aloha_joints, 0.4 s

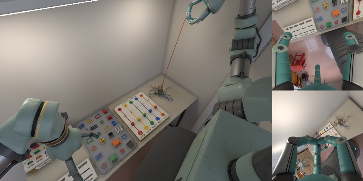R joints 129 79 -62 91 -148 156 -48, 365 -519 1334, 63 14 -77, -78 7 -62, 3, tips 0 -8 133, 7 4 133, -11 6 132. L joints 111 42 -93 120 -108 112 -49, 405 171 1071, 0 0 -100, 0 -100 0, 142, tips 0 82 147, 71 -41 147, -71 -41 147. Torso joints 365. Base. Camera 159 149 1537, 43 -54 -73, -78 -62 -1
[1.932, 0.728, -1.627, 2.088, -1.883, 1.951, -0.849, 1.00, 0.000, 0.082, 0.147, 0.071, -0.041, 0.147, -0.071, -0.041, 0.147, 2.256, 1.384, -1.082, 1.582, -2.587, 2.731, -0.840, 0.02, 0.000, -0.008, 0.133, 0.007, 0.004, 0.133, -0.011, 0.006, 0.132, 0.365, 0.000, 0.000, 0.000]

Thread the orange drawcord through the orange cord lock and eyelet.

[1.931, 0.728, -1.627, 2.089, -1.883, 1.950, -0.849, 1.00, 0.000, 0.082, 0.147, 0.071, -0.041, 0.147, -0.071, -0.041, 0.147, 1.975, 1.578, -1.058, 1.867, -2.233, 2.378, -1.008, 0.00, 0.000, -0.005, 0.131, 0.003, 0.002, 0.130, -0.006, 0.004, 0.130, 0.365, 0.000, 0.000, 0.000]
